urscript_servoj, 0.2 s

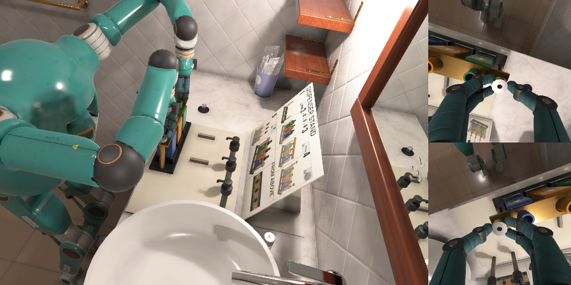R joints 117 40 -62 109 -76 101 -158, 386 5 154, 0 -1 -100, 27 96 -1, 19, tips 0 -20 145, 12 16 146, -12 17 146. L joints 138 90 -98 128 -67 84 167, 386 240 152, 1 -1 -100, -26 97 -1, 20, tips 0 21 145, 12 -16 146, -12 -16 146. Torso joints 412. Base. Camera 583 -647 773, -5 73 -68, 98 18 12
servoj([2.0484, 0.7039, -1.0907, 1.9007, -1.3335, 1.7553, -2.7533]) # right
rq_move(216) # right
set_thumb([0.000, -0.020, 0.145]) # right
set_index([0.012, 0.016, 0.146]) # right
set_middle([-0.012, 0.017, 0.146]) # right
servoj([2.4097, 1.5729, -1.7117, 2.2302, -1.1623, 1.4648, 2.9202]) # left
rq_move(215) # left
set_thumb([0.000, 0.021, 0.145]) # left
set_index([0.012, -0.016, 0.146]) # left
set_middle([-0.012, -0.016, 0.146]) # left
set_torso([0.412])
set_base([0.000, 0.000, 0.0000])

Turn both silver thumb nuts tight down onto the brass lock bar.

servoj([2.0482, 0.7045, -1.0908, 1.9009, -1.3326, 1.7553, -2.7523]) # right
rq_move(248) # right
set_thumb([0.000, -0.016, 0.143]) # right
set_index([0.012, 0.016, 0.145]) # right
set_middle([-0.012, 0.015, 0.145]) # right
servoj([2.4103, 1.5716, -1.7107, 2.2310, -1.1618, 1.4641, 2.9211]) # left
rq_move(249) # left
set_thumb([0.000, 0.003, 0.138]) # left
set_index([0.012, -0.005, 0.142]) # left
set_middle([-0.012, -0.004, 0.141]) # left
set_base([0.000, 0.000, 0.0001])
